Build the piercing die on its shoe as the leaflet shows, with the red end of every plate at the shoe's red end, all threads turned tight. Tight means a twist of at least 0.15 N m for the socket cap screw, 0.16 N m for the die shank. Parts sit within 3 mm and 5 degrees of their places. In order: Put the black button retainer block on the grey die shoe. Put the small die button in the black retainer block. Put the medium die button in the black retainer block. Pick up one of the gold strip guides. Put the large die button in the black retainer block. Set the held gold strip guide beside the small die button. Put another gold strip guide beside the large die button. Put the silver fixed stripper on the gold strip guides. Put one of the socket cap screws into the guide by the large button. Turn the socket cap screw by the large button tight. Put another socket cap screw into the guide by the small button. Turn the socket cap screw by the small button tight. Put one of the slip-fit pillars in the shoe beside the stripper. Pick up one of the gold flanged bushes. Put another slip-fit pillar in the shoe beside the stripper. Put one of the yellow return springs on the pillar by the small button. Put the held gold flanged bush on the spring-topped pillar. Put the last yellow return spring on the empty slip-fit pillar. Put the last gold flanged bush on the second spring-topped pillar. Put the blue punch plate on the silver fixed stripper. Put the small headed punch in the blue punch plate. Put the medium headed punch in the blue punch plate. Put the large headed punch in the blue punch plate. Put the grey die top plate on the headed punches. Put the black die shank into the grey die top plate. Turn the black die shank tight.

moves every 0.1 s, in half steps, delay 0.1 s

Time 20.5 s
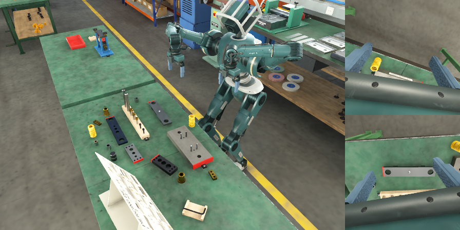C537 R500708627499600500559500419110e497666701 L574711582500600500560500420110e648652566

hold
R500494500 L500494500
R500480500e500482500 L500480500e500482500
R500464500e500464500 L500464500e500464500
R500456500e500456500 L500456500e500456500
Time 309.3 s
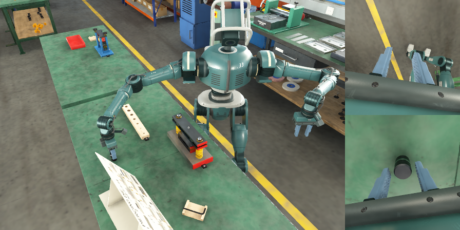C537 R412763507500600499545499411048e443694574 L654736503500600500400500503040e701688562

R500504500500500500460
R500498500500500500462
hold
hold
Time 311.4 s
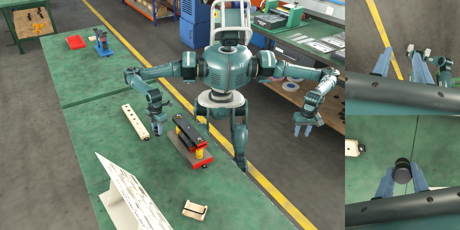C537 R477730514499600499572500431031e441686579 L654736503500600500400500503040e701688562

R618476512502484500500
R612478513500484500500
R585482510500486498500
R553488507502492498500
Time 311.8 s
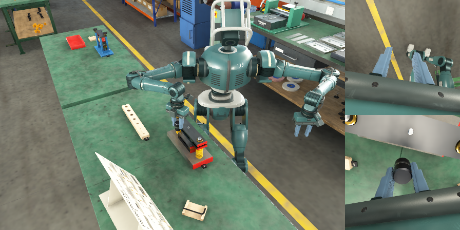C537 R503725517499600499581500441031e447684565 L654736503500600500400500503040e701688562

R526494503502496498500
hold
hold
hold
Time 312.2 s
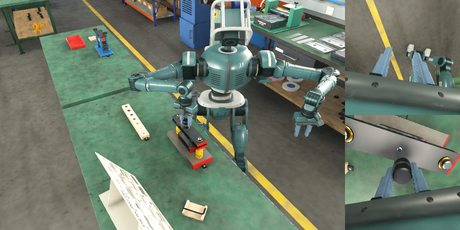C537 R510724518500600500583500444031e449683559 L654736503500600500400500503040e701688562

R510504515
R519510528
R516514524
R510516515
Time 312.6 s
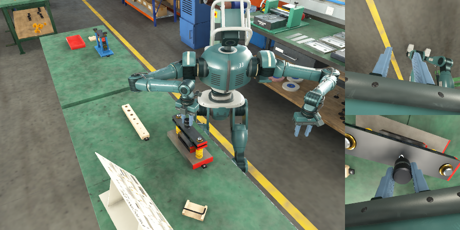C537 R513725522500600500583500445031e449684560 L654736503500600500400500503040e701688562

R505516508500500500500
R502512504
R500506502
R500502500
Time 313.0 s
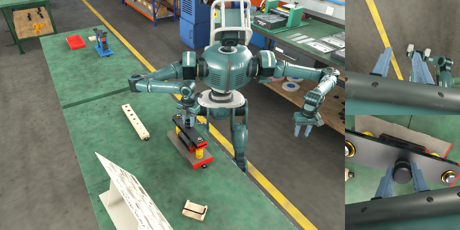C537 R514728524499600499583500444031e449685560 L654736503500600500400500503040e701688562

hold
hold
R500502500500548498500
R500502500500596498500e498496504
R500502500500612498500
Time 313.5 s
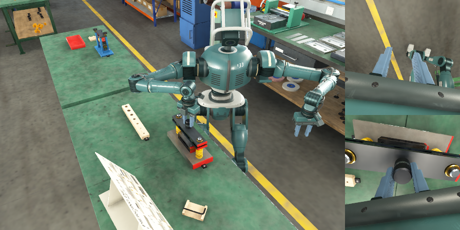C537 R514728524499600499567500426031e449685560 L654736503500600500400500503040e701688562

R500502500500614498500
R500502498500614498500e498492504
R500502498500614498500
R500502498500614500500
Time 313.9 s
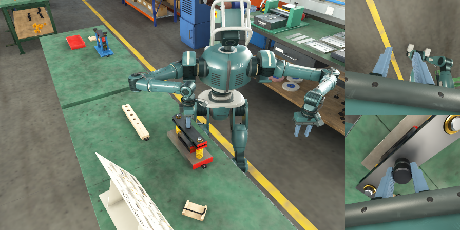C537 R514728524500600500477500403031e449683560 L654736503500600500400500503040e701688562

R500502498500614500500
R500502498500612500500
R500502498500612500500
R500502498500614500500e498496502
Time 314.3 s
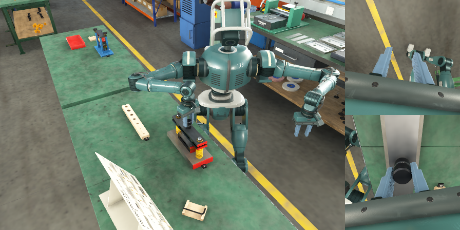C537 R514729524500600500417500445031e449683560 L654736503500600500400500503040e701688562

R498502498500614500500
R498502498500612500500
R498502498500614500500e496494504
R498502498500614500500
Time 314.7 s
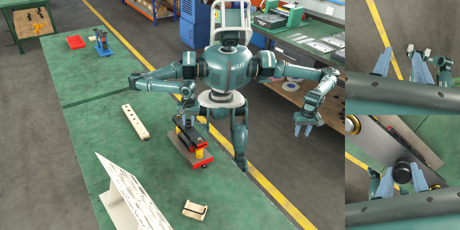C537 R514729524500600500404500528031e449683560 L654736503500600500400500503040e701688562

R498502498500614500500
R498502498500614500500
R498502498500614500500
R498502498500612500500e500490502
